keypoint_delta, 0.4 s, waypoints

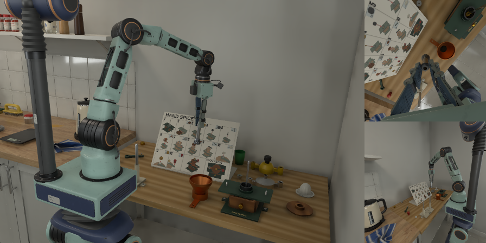R 89 398 1291, -2 100 0, 42 1 -91, 21. Base. Camera 706, 1 29 96, 100 -3 0

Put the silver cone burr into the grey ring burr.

R608483400525500485505500521 B500500500
